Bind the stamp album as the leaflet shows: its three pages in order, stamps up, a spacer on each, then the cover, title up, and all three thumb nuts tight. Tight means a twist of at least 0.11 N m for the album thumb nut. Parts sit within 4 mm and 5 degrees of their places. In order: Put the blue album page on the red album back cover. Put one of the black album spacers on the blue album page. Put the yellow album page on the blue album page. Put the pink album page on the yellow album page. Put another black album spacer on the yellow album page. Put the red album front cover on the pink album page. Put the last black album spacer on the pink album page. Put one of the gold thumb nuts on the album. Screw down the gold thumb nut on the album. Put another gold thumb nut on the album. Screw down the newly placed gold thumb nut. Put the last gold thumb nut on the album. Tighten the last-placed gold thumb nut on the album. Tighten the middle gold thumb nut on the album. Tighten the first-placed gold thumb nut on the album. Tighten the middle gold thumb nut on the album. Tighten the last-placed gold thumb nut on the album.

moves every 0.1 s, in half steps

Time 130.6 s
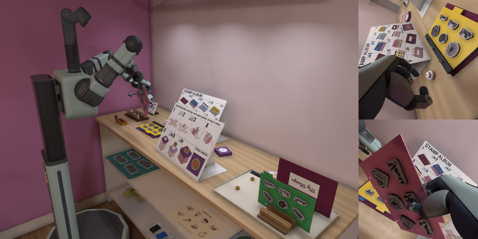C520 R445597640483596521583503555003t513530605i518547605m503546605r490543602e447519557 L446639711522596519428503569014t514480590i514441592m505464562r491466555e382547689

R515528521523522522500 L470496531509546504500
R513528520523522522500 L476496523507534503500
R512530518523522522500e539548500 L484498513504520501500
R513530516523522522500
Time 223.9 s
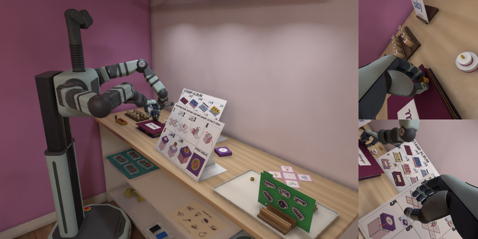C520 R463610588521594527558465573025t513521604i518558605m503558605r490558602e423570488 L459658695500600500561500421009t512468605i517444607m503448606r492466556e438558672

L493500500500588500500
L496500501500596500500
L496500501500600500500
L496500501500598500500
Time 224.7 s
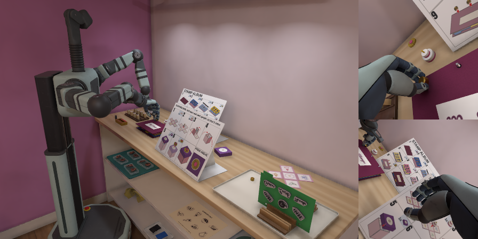C520 R463610588522594527558465573025t513521604i518558605m503558605r490558602e423570488 L457658695500600501439500420009t512467605i517443607m503447606r492466556e430544680

L498500501500568500500
L498500501500566500500
L498500501500564500500
L498500501500564500500
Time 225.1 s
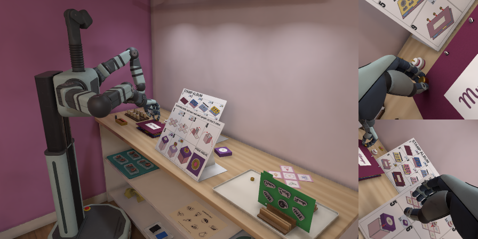C520 R463610588521594527558465573025t513521604i518558605m503558605r490558602e423570488 L457658695500600500410500456009t511467605i517443607m503447606r492466556e421541692

L498500501500566500500
L501500502500570500500
L501500502500574500500
L501498502500578500500e481518525
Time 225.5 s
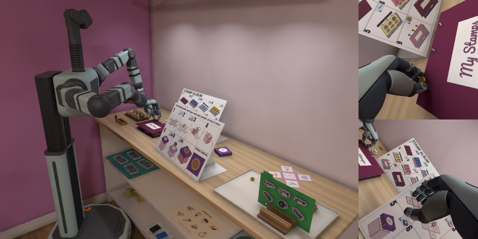C520 R463610588522594527558465573025t513521604i518558605m503558605r490558602e423570488 L457658696500600500400500505009t511467605i517443607m503447606r492466556e414543700

L500500500500584500500
L500500500500590500500
L500498500500596500500
L502498499500602500500
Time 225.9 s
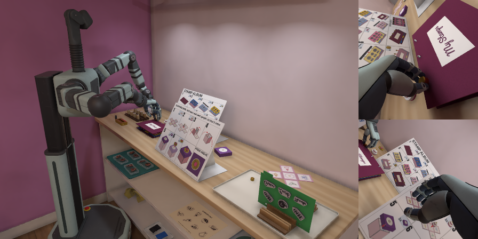C520 R463610588522594527558466573025t513521604i518558605m503558605r490558602e423570488 L458658697500600500425500566009t511467605i517443607m503447606r492466556e414548702

L502498499500604500500
L500498497500604500500
L500498497503606500500
L499498496503606500500
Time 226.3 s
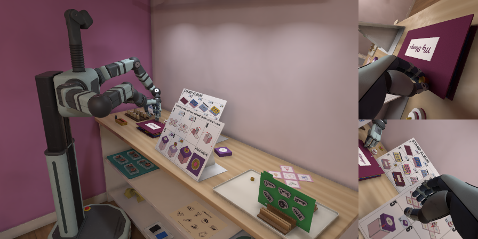C520 R463610588521594527558466573025t513521604i518558605m503558605r490558602e423570488 L458658697501600500493500600009t511467605i517443607m503447606r492466556e422558699

L499498496501604502500
L499496496501604502500
L498496497502602499500
L498496497502598499500
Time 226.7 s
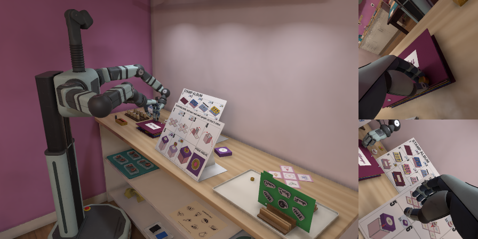C520 R463610588521594527558466573025t513521604i518558605m503558605r490558602e423570488 L459658697501600500563500578009t512467605i517443607m503447606r492466556e429569693

L498496497503592500500
L499496496503582500500
L496496495501566502500e528508451
L498496497500538500500
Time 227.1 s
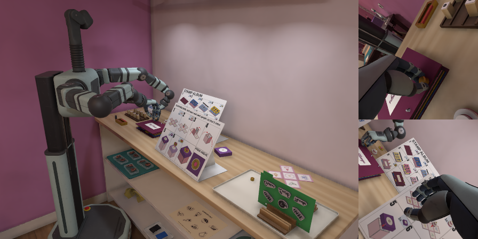C520 R463610588521594527558465573025t513521604i518558605m503558605r490558602e423570488 L459658696500600500594500534009t512467605i517443607m503447606r492466556e435573682

hold
hold
hold
L496496498t499498499i500503500m500504499
Lt501500500i500500501m500501500
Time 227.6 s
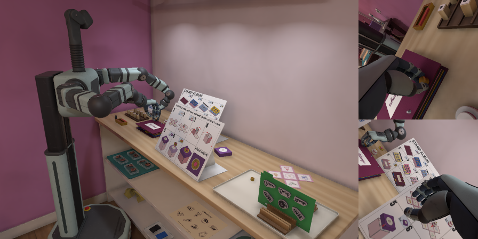C520 R463610588521594527558465573025t513521604i518558605m503558605r490558602e423570488 L459658696500600500595500532010t511467605i517442608m503447607r492466556e436573681

L493496498t500501500i500499500m500499500
L492498499500496500500e503488498
L489498498500474500500i500499499m500499499
L489498498500446500500t500500499i499498499m500498499
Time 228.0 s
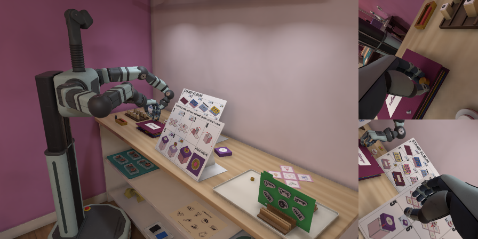C520 R463610588521594527558465573025t513521604i518558605m503558605r490558602e423570488 L459658696500600500592500539014t511470606i517442607m503446606r492466556e436570681

L490498500500422500500t500503499i499495499m500495500
L494498499499410498500t501510499i501496499m501493500
L496498498499402498500t502513499i502496499m501492500
L498498497500398500500t501510499i502500499m501496499
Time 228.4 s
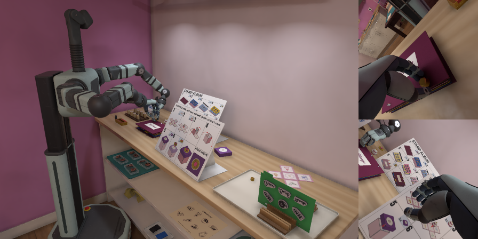C520 R463610588522594527558465573025t513521604i518558605m503558605r490558602e423570488 L458658696501600500552500586028t512479604i518437606m504439606r492466556e429566692

L498498497498396501500t500503500i502502499m501499499
L498498497497394500500m501502499
L499498498499394498500i501502500m501502500
L499498498500396500500t500499500
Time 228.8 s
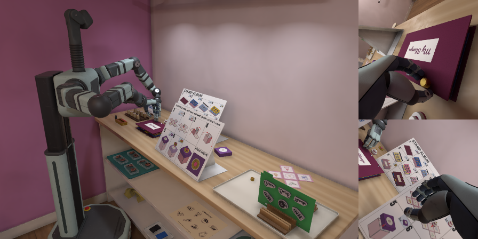C520 R463610588521594527558465573025t513521604i518558605m503558605r490558602e423570488 L458658696500600500477500597030t512482604i520439605m505439605r492466556e420556700

L499498498500396500500m500501500
L498498497500396500500e459460519
L499498498502396499500
L499498498502400499500
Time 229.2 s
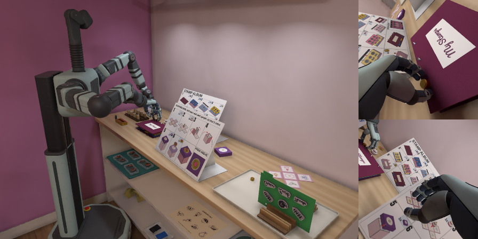C520 R463610588521594527558465573025t513521604i518558605m503558605r490558602e423570488 L458658695500600500416500555029t512481604i520440605m505440605r492466556e412547703

L499498498502404499500
L500498497499408498500
L500498500499414498500
L500498500500418500500e538488461
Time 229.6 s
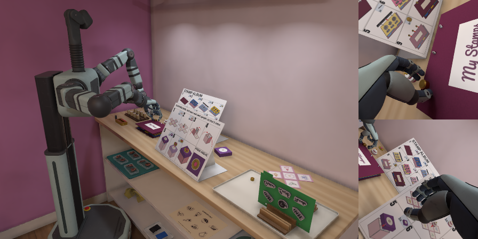C520 R463610588521594527558465573025t513521604i518558605m503558605r490558602e423570488 L458658695500600499400500490029t512481604i520440605m505440605r492466556e412544702

L499498498501422502500
L500498497502422499500
L500498497502422499500
L500498500500420500500
